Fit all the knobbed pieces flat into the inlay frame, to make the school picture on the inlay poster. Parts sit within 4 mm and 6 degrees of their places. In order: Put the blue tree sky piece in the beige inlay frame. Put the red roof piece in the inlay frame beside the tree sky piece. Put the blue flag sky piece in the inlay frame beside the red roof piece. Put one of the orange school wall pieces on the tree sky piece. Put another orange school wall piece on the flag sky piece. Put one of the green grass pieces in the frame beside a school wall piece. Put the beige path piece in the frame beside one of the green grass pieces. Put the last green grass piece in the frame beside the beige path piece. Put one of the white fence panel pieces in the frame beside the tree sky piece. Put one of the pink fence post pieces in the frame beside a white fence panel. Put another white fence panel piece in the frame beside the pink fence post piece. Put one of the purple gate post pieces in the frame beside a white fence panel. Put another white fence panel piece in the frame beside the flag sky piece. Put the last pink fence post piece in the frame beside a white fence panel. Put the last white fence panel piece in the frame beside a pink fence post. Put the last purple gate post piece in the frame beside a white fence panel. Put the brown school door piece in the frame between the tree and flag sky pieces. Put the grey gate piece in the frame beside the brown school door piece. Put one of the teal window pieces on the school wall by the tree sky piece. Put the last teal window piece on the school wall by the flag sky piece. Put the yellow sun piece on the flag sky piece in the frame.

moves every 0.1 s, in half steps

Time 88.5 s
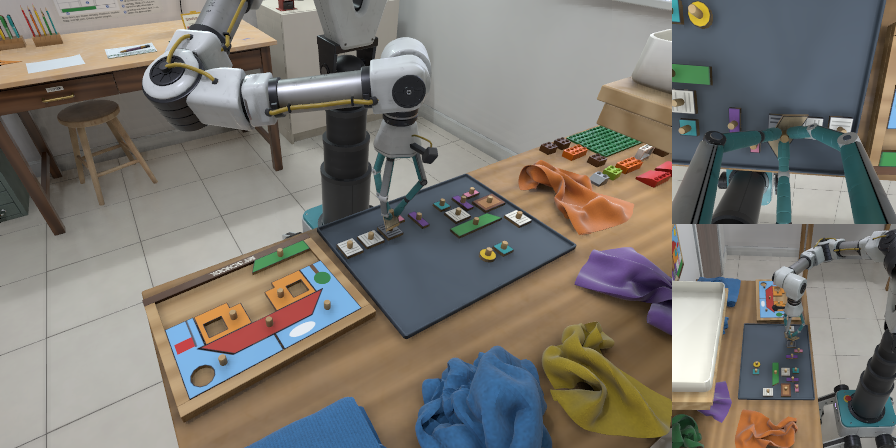C539 R526626407501600500400501496007t500490698i509505699m492504699e437560406

R361496443499552502500
R363496444499552502500
R364496442499554502500e376434549
R364496442499554502500
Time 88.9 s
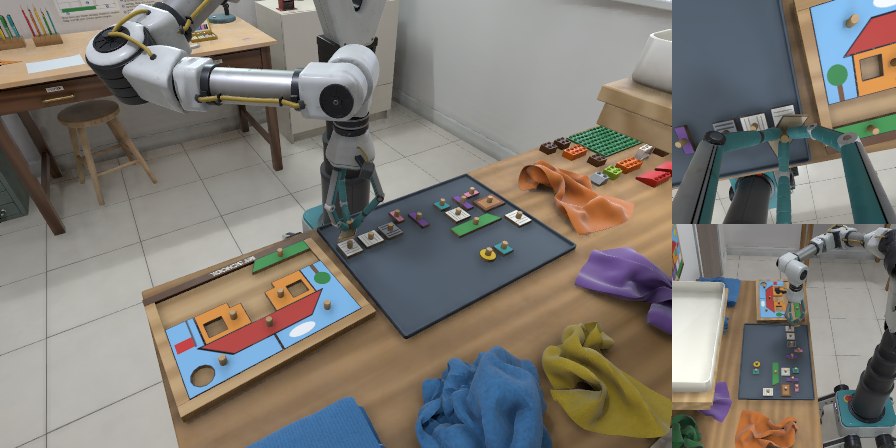C539 R504626398500600500403500524007t500490698i509505699m492504699e417550412

R364498442500554500500
R364496442500552500500
R364496442498552499500
R364496442497552501500
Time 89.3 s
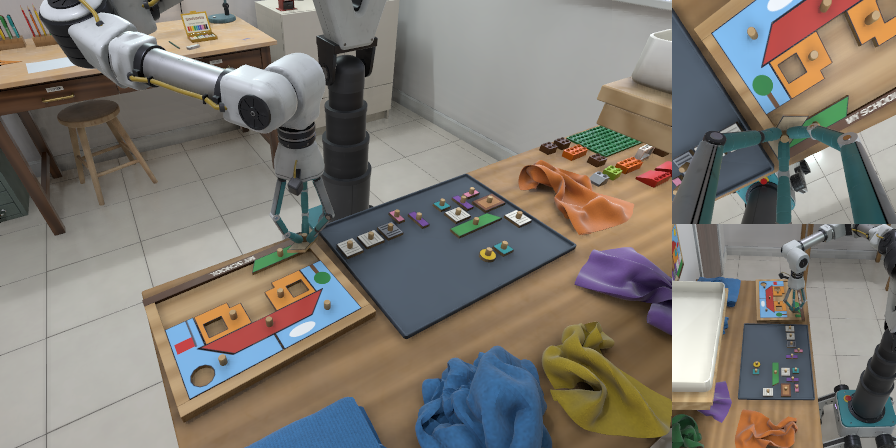C539 R483626389500600500414500551007t500490698i509505699m492504699e401537420

R364496442499554502500
R369498445500554500500
R381502448500552500500
R406512459498544499500
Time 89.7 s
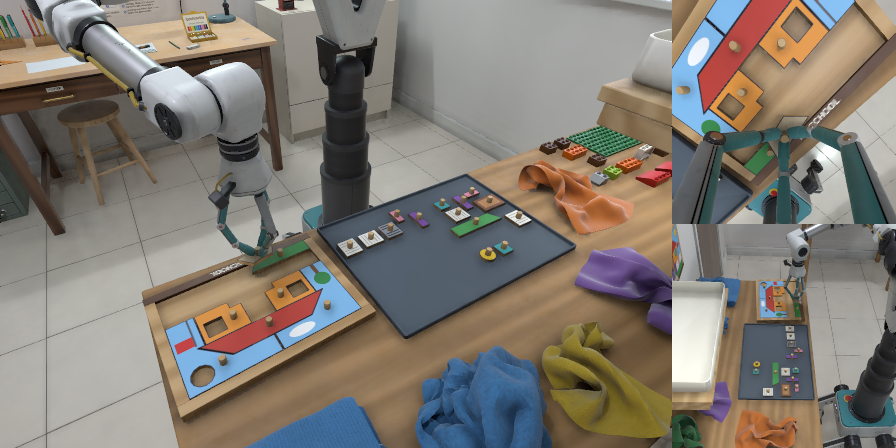C539 R462626379500600500432500573007t500490698i509505699m492504699e393523426

R436524473497536501500
R464528488
R485528495
R496518500
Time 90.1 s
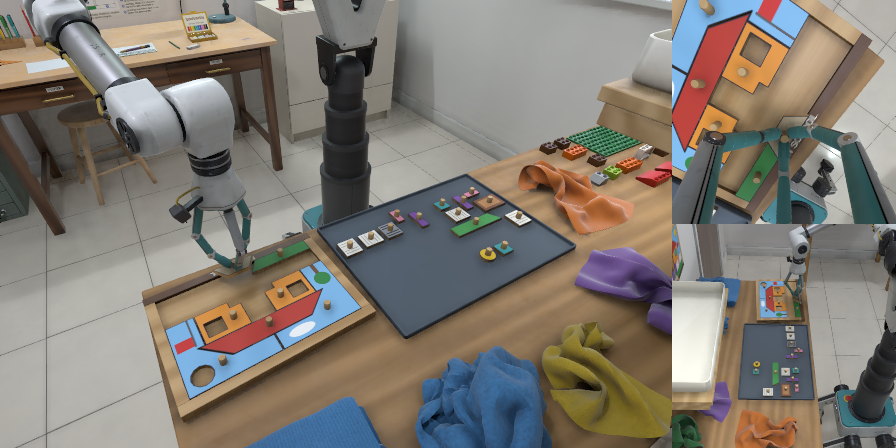C539 R454630376500600500444500583007t500490698i509505699m492504699e391520427

R499510502500502500500
hold
hold
hold
hold
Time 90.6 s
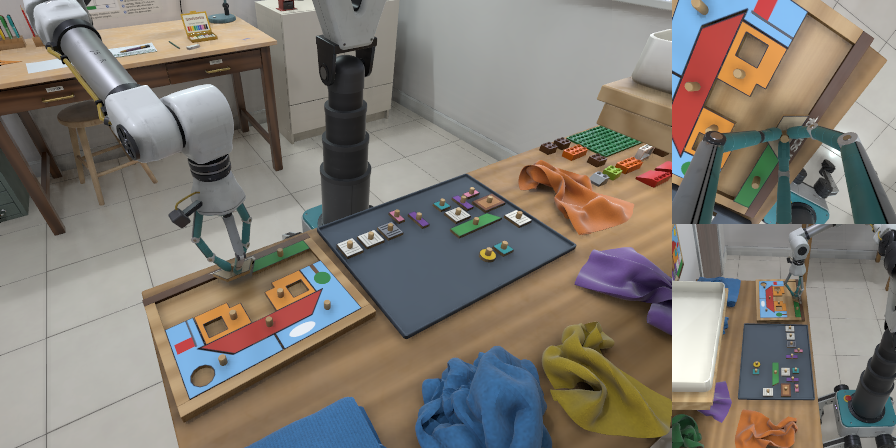C539 R454632376500600500445500583007t500490698i509505699m492504699e391521427

R500500504502498501500
R500504504503496503500
R500508504503496503500
R501508503
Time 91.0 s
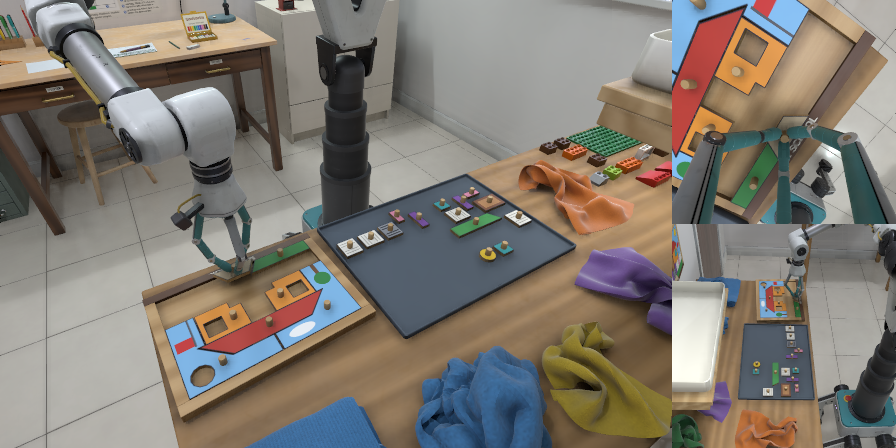C539 R453633376499600501444498583007t500490698i509505699m492504699e392522427

R501508503
R501510503
R502508505
R504508506
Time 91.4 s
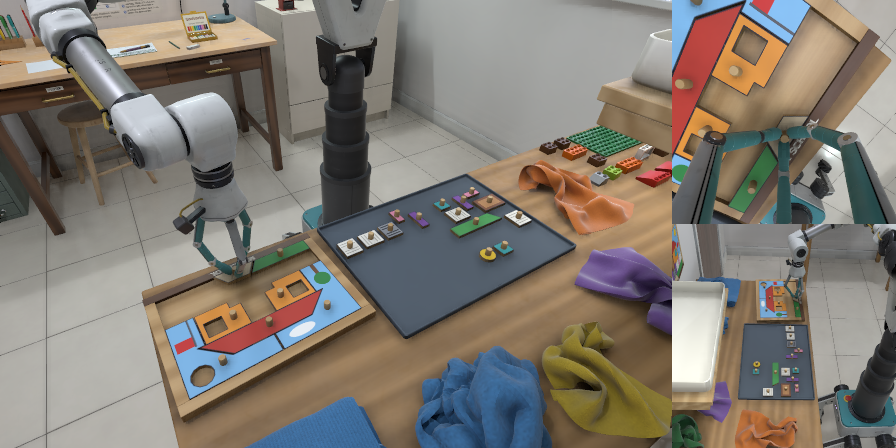C539 R454635376498600501443498582007t500490698i509505699m492504699e392523426

R505504509
R505502509
hold
hold
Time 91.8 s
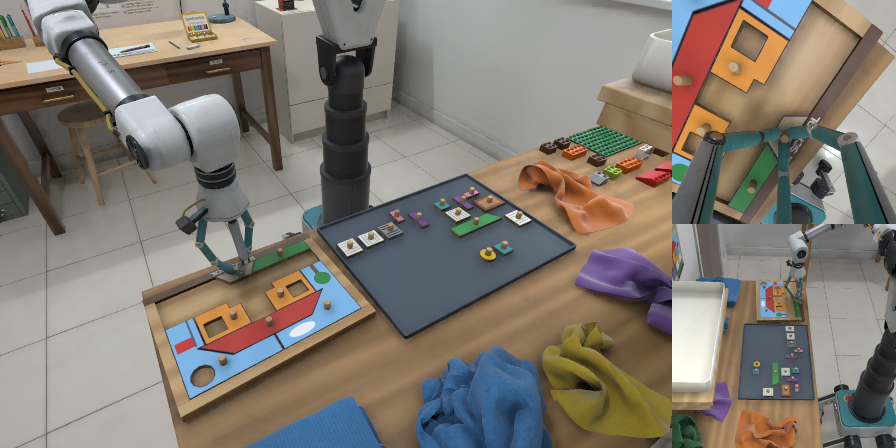C539 R454635377498600501443498582007t500490698i510505699m492504699e392524426

hold
Rt500506498i491494496m509495496
R500496504t500502499i497498499m503498499
Rt500499500i501500500m499500500
R501492503t500499500i501501500m499501500
R501482503t500499500i501501500m499501500
R504468502t500498500i502501500m498501500
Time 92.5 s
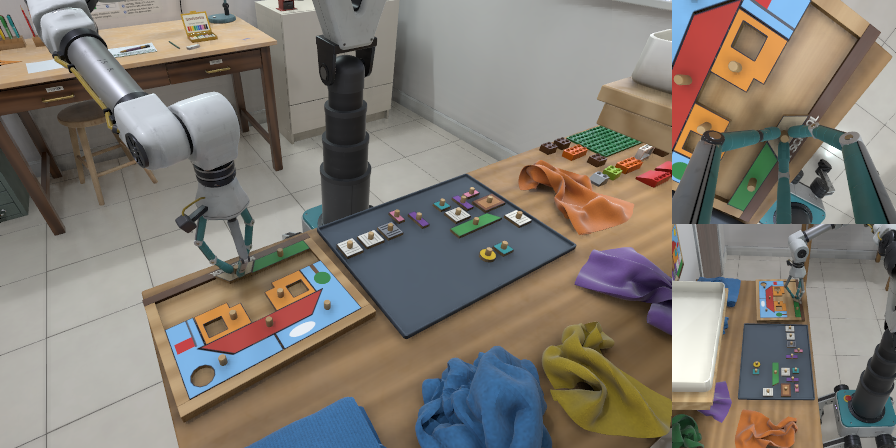C539 R454634377498600501443498582012t500488699i512506699m490505699e392523426

R516456507t500497500i503502500m497502500
R537452515t500497500m496503500
R569462523t500497500m496502500
R600476532t500498501
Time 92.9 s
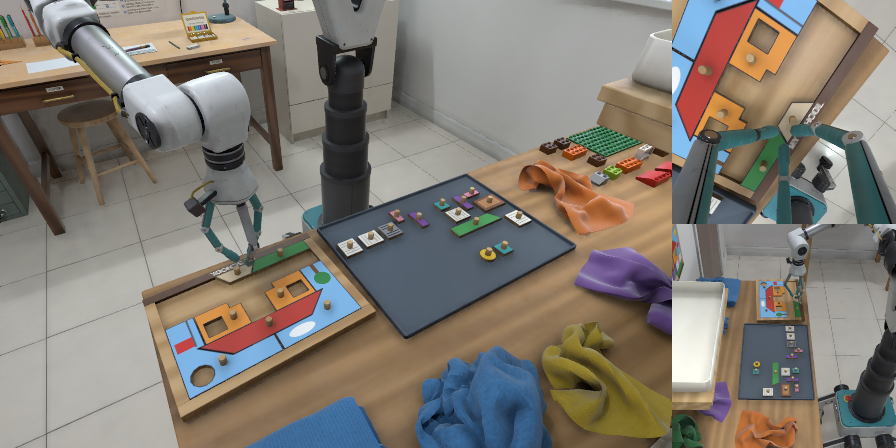C539 R460628379499600501443498582020t500484699i514508699m486508699e392523426

R620488540m499501500
R634494544
R638496545t500499500
R640496544
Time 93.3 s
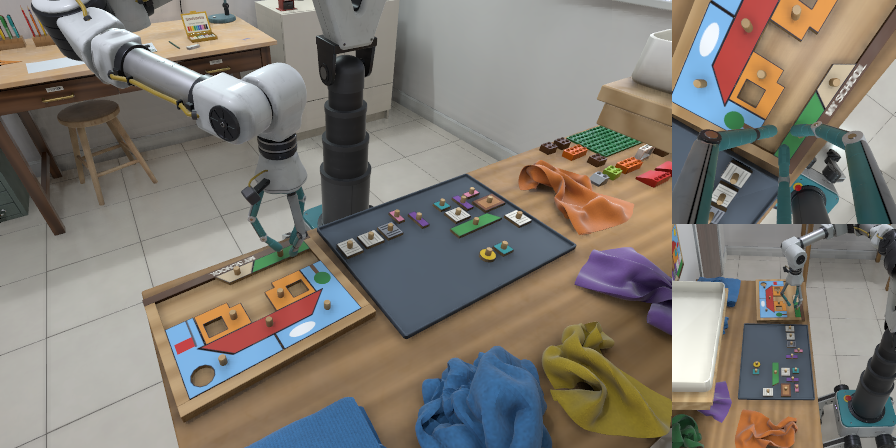C539 R480627385498600501443498582021t500483699i514508699m485509699e400537421

R642496545
R641496547498500499500
R641496547i501501500
R641496547e608570461
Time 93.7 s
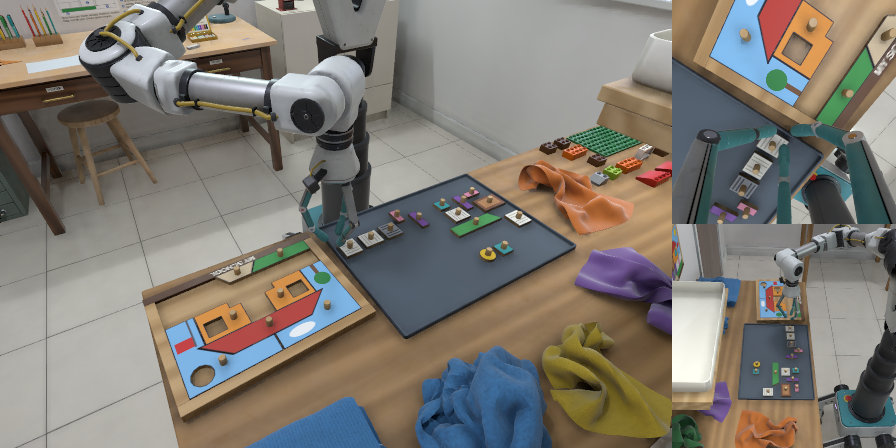C539 R502627392499600501443498582022t500482699i515509699m485509699e415552414

R639496546
R639496546
R639498546
R641498547
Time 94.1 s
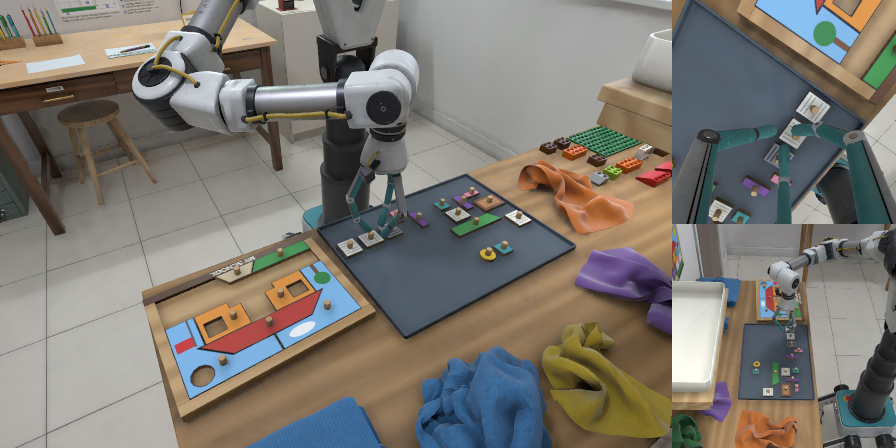C539 R524627399499600501443498582022t500482699i515509699m485509699e435562408

R641498547499500497500
R641498547
R639496546
R639496546
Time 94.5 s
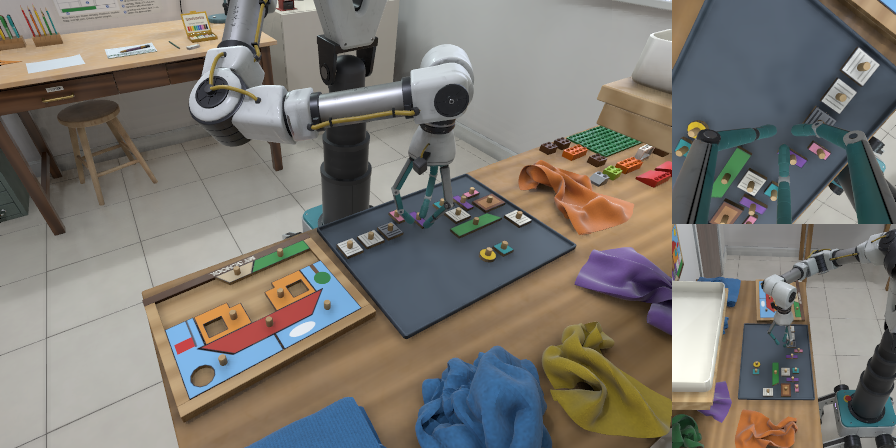C539 R546627406499600501443499582022t500482699i515509699m485509699e456568406

R639496546e633500493
R639500548498500499500e631492496
R631510545
R619520539
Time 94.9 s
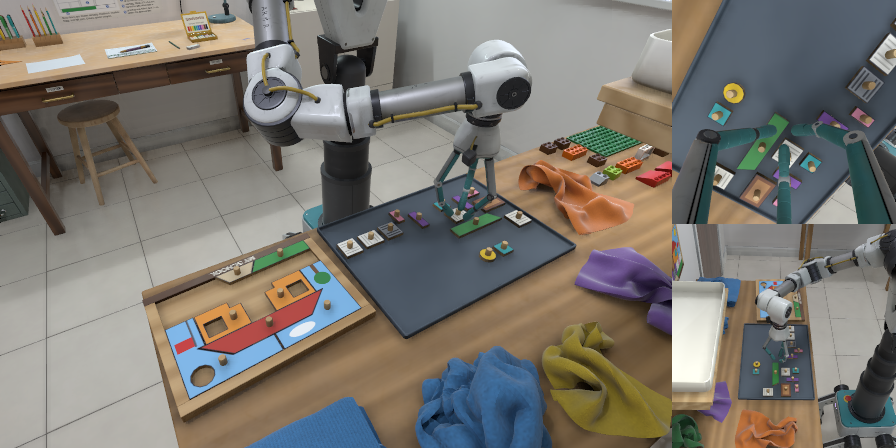C539 R567628413499600501443499582022t500482699i515509699m485509699e478568406

R590528530
R559528520
R530520511
hold
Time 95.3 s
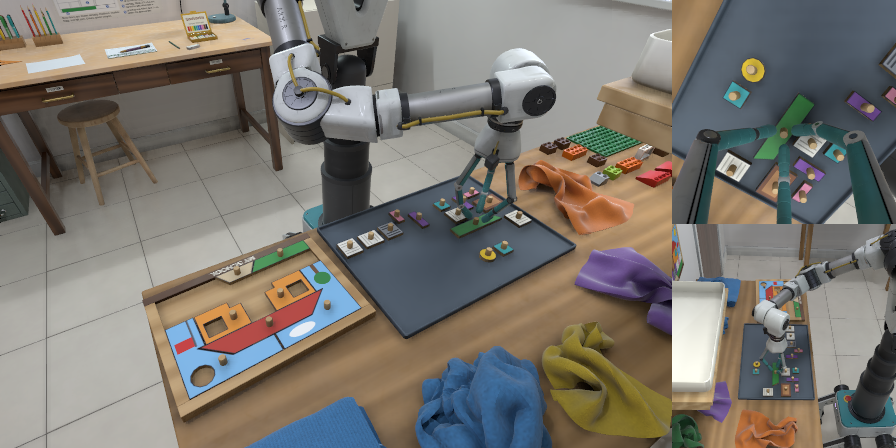C539 R577633416499600500443499582022t500482699i515509699m485509699e489569408

R505502504
hold
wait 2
R501512503t500503500i498499500m502499500
R499524502t500505500i496498500m504498500
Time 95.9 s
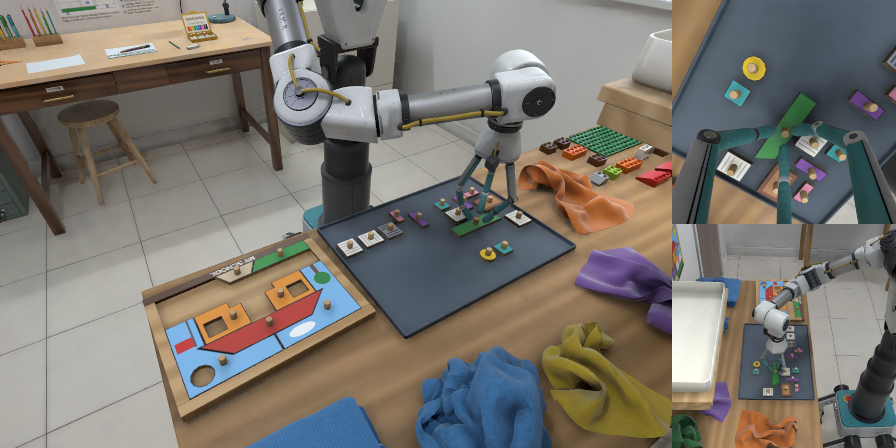C539 R577633416500600500443500582021t500483699i515509699m486508699e489570409

R499526502t500505500
R499518502t500505500i496497500m504498500
Rt500504500i496497500m503498500
Rt500501500i499499500m501499500
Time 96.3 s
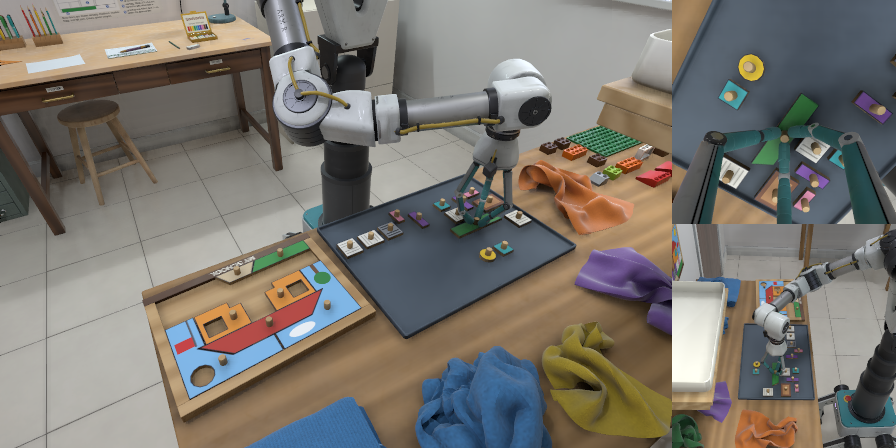C539 R577637416500600500443500582010t500489700i511506700m490506699e488571410

Rt500505498i493496497m507496497
R501498503t500511496i486492494m514492494
R501488503t500514494i482490492m518490492
R501476503
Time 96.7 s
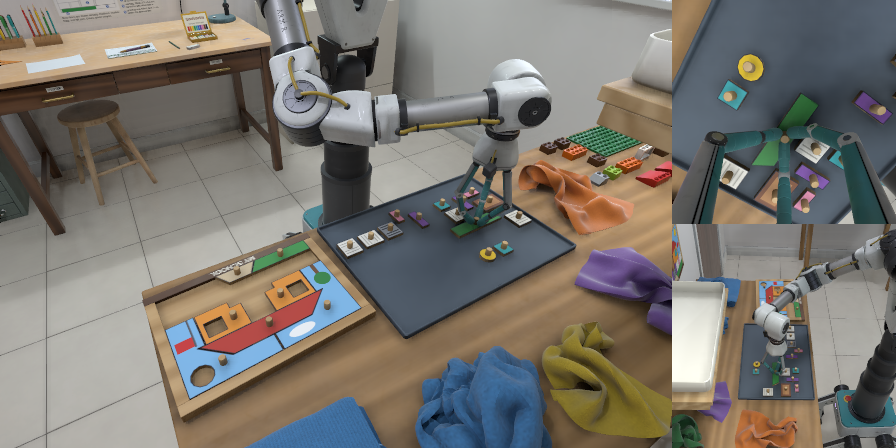C539 R577636416500600500443500582007t500492698i509506699m492505699e488571410

R499460502
R492448498i482489492
R473444492
R447448482
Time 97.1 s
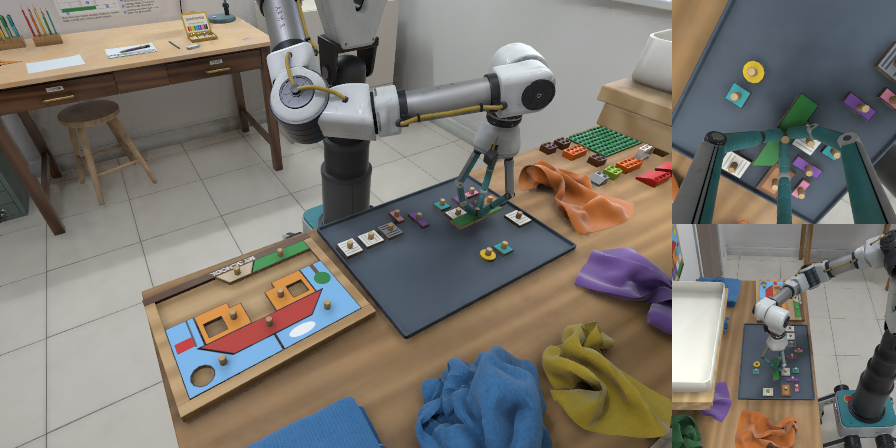C539 R575629415500600500443500582007t500492698i509506699m492505699e488568408

R413462469
R387478459
R370490454
R361494452
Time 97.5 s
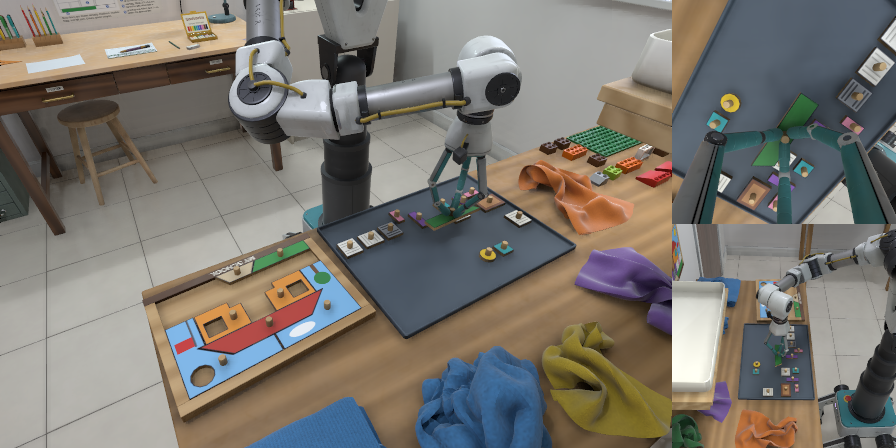C539 R558626408500600500443500582007t500492698i509506699m492505699e472566404

R360496451500498500500
R359498453e355476504
R358498450e356470511
R360498451
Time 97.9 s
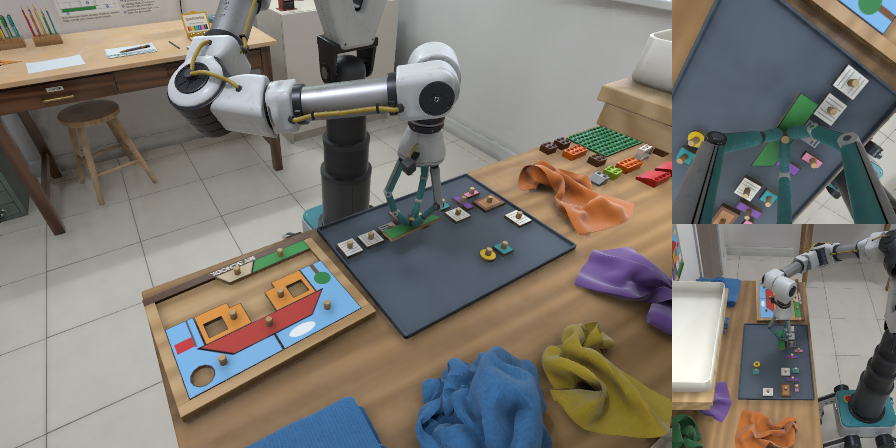C539 R536626400501600500443500582007t500492698i509506699m492505699e450563404

R359496449
R360496451
R358496450
R358496450
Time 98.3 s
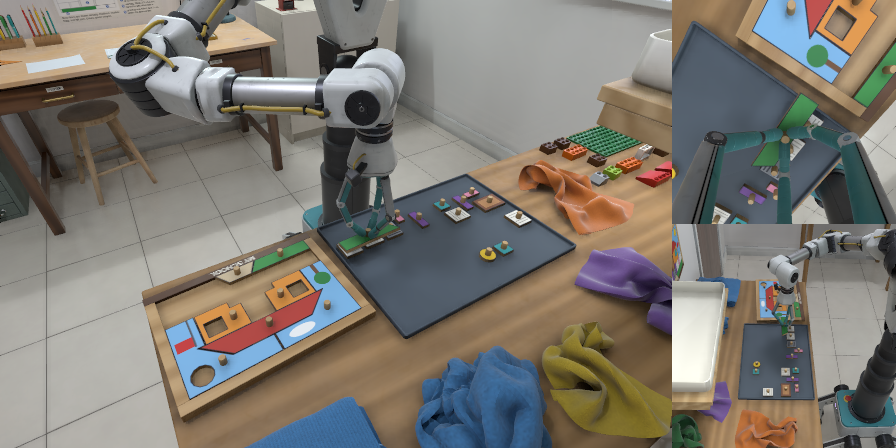C539 R514626392501600500443500582007t500492698i509506699m492505699e428555407

R358496450499498502500
R358496450t500511496m517490492
R358496450
R358496450
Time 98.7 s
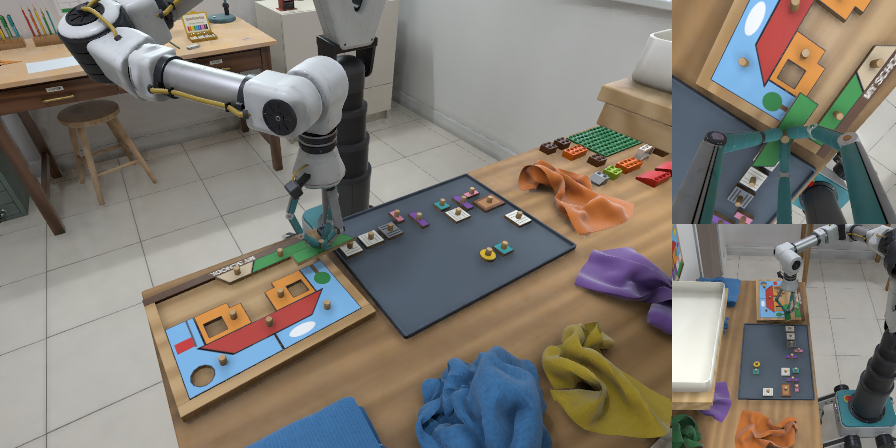C539 R491626384500600500442500581007t500492698i509505699m492505698e410544414

R359496449
R359496449
R358496450
R358496450
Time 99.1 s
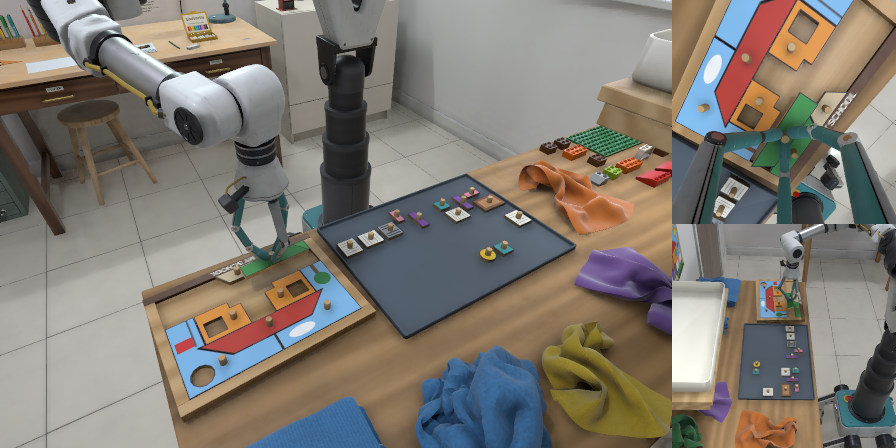C539 R469626376500600500442500581007t500491698i509505699m492505698e398531421

R358496450
R360496449500498500500
R366498452
R377502457i481490491
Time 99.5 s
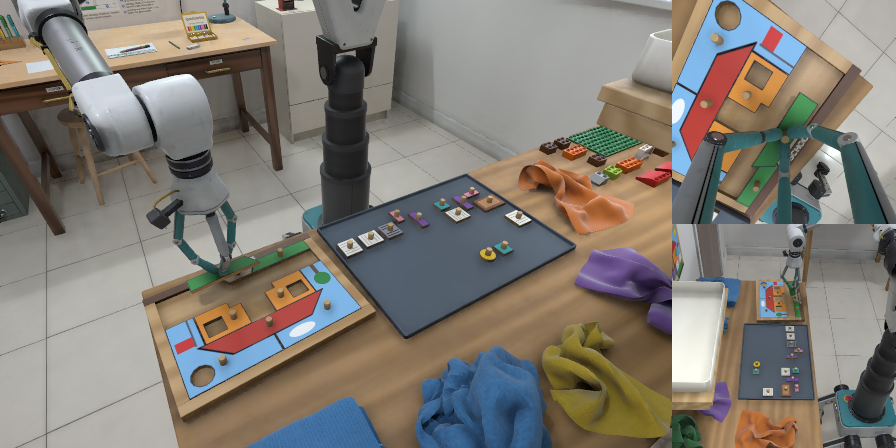C539 R447626367500600501441500581007t500491698i509505699m492505698e391519427

R403514467
R433524478497500501500
R464530488
R482528496
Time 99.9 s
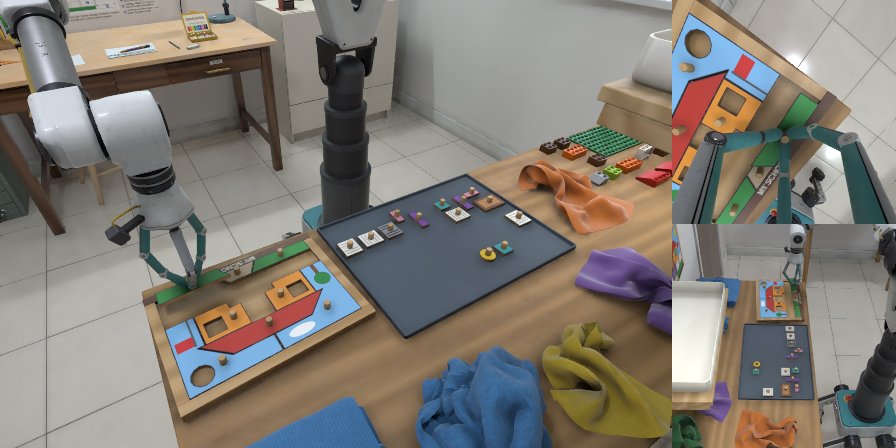C539 R437630363500600500441500581007t500491698i509505699m492505698e390516429

R496518500
R499508502
hold
hold
hold
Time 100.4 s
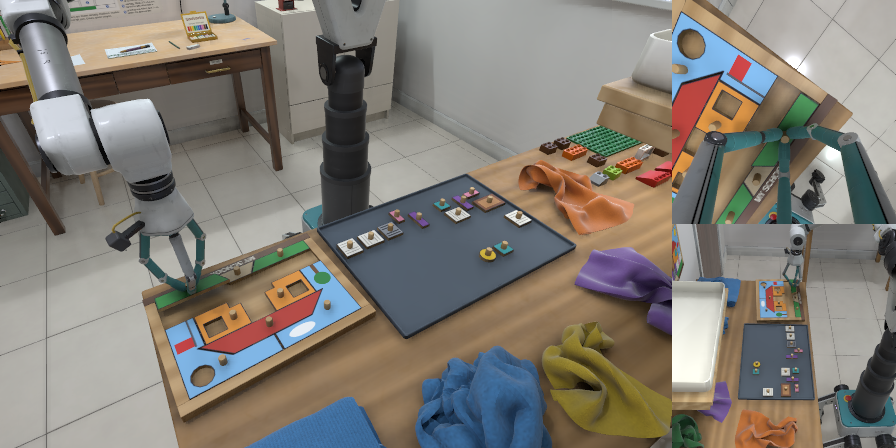C539 R436632363500600500441500581007t500491698i509505699m492505698e390517428

hold
hold
R503496503
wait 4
R502500501501502503500
R502504501502504505500
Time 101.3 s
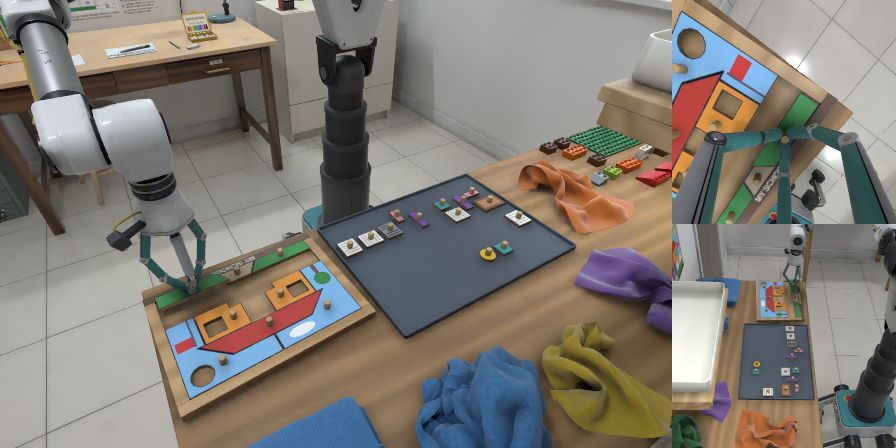C539 R436632363499600500442500581007t500491698i509505699m492505698e390517428

R502506501
R501508503503502503500
R501508503
R500510504
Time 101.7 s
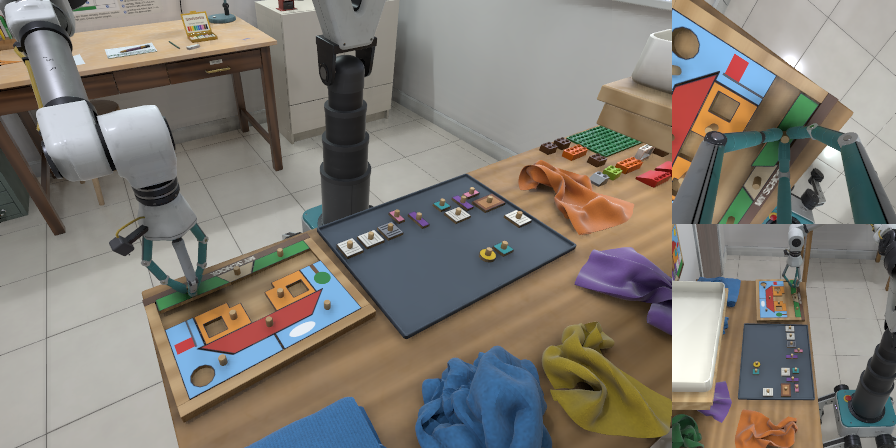C539 R436633363498600501443497582007t500491698i509505699m492505698e391520427

R498508504500498500500
R495506506
R494504508500496500500
R494502508
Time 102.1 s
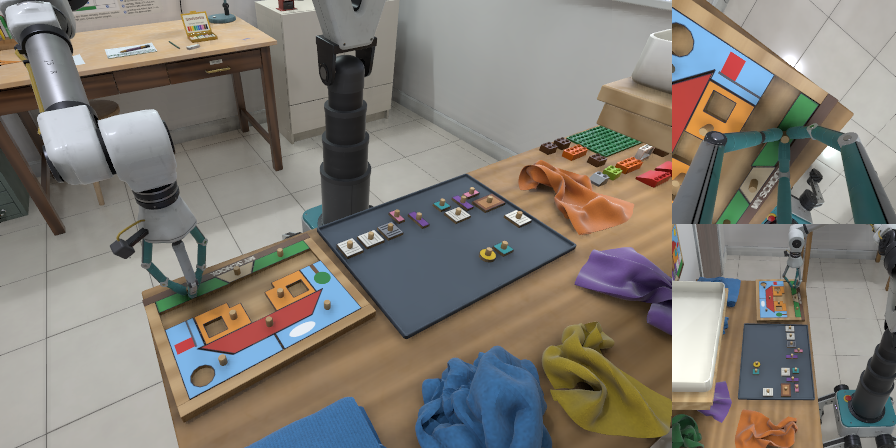C539 R436635364497600502441497581007t500491698i509505699m492505698e391520427

Rt500510496m518491492
R498498504
hold
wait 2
R501496503t500508498i486493494m513493495
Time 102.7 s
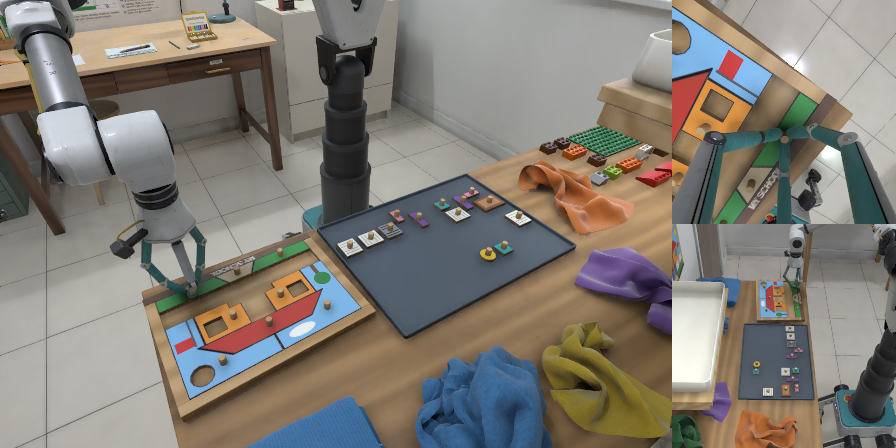C539 R435635364497600502441497581007t500491698i509505699m492505698e391520427

R501494503t500503499i495498498m505498498
Rt500499500i501500500m499500500
R501490503t500499500i501501500m499501500
R501480503t500498500i501501500m499501500
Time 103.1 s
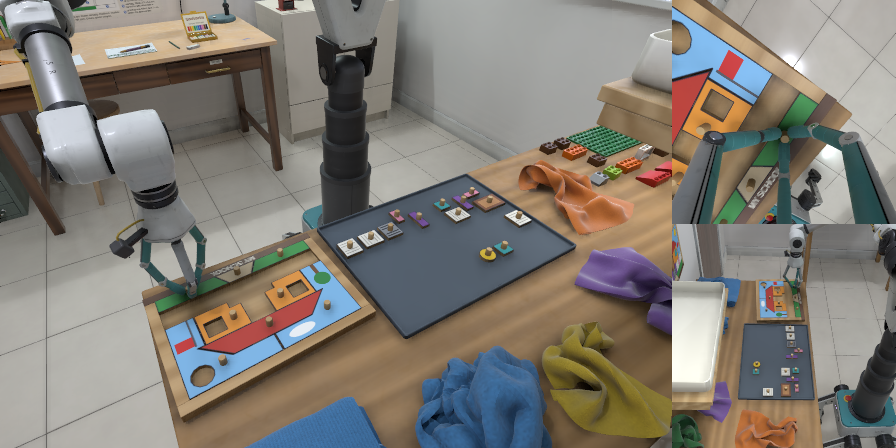C539 R435635364497600502441497581010t500489698i511506699m490506699e391519428

R505468504t500498500i501501500m498501500
R517458510t500497500i502501500m498501500
R536454518m497501500
R565464532t500497500i502501500m497501500
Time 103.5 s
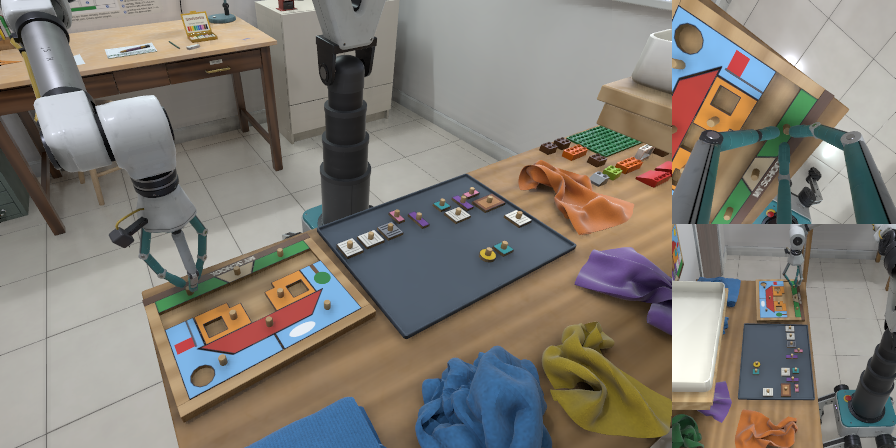C539 R437630365498600501441497581016t500486699i513507699m488507699e390517428

R591476546498498499500t500497501
R613488556i502501501m498501501
R625494559
R627496563i501501500
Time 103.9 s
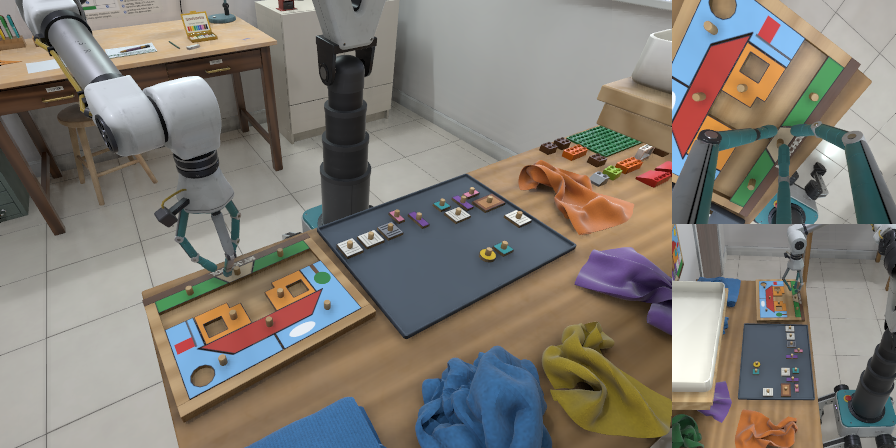C539 R452627372498600500440498580021t500483699i515508700m485508699e392520426

R629498564501500498500
R629496564
R630496562e547570464
R629496564
